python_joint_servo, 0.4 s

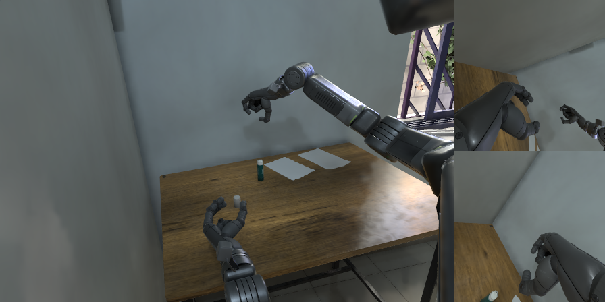R joints 73 62 -29 73 59 -66 4, 635 -549 248, 32 -6 -95, 94 -11 32, 23, tips 16 20 106, 17 73 107, 6 44 75, -10 40 66, -21 39 59. L joints 23 -6 -40 102 6 -18 106, 493 -178 157, 17 -95 28, -98 -13 15, 41, tips 15 -19 124, 23 -75 125, 6 -75 125, -10 -40 66, -22 -39 60. Torso joints 185. Camera 160 277 543, 54 -74 -40, -82 -56 -8
right.servo_j([1.282, 1.081, -0.501, 1.278, 1.035, -1.148, 0.062])
right.gripper.move(0.023)
right.move_thumb(0.016, 0.020, 0.106)
right.move_index(0.017, 0.073, 0.107)
right.move_middle(0.006, 0.044, 0.075)
right.move_ring(-0.010, 0.040, 0.066)
right.move_little(-0.021, 0.039, 0.059)
left.servo_j([0.393, -0.096, -0.702, 1.780, 0.110, -0.317, 1.847])
left.gripper.move(0.041)
left.move_thumb(0.015, -0.019, 0.124)
left.move_index(0.023, -0.075, 0.125)
left.move_middle(0.006, -0.075, 0.125)
left.move_ring(-0.010, -0.040, 0.066)
left.move_little(-0.022, -0.039, 0.060)
torso.move(0.185)

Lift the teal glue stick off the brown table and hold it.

right.servo_j([1.261, 1.037, -0.622, 1.242, 0.903, -1.191, -0.066])
right.gripper.move(0.024)
right.move_ring(-0.010, 0.040, 0.067)
left.gripper.move(0.042)
left.move_middle(0.007, -0.075, 0.125)
left.move_little(-0.021, -0.039, 0.060)
